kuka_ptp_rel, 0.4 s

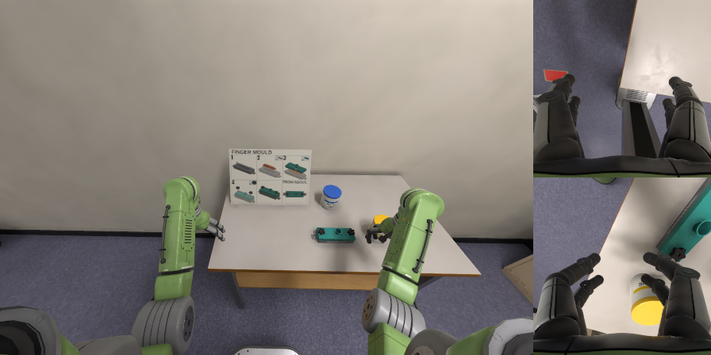R joints 32 -5 60 63 105 165 42, 447 -426 120, 0 0 -100, 86 51 0, 59, tips 19 -38 147, 18 38 146, -18 37 146, -18 -38 146. L joints 8 -22 82 57 110 159 -159, 467 251 138, 0 0 -100, 16 -99 0, 126, tips 18 74 147, 18 -74 147, -18 -74 147, -18 74 147. Torso joints 757. Base. Camera 117 1 761, 74 1 -67, 2 -100 0

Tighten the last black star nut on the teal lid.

END
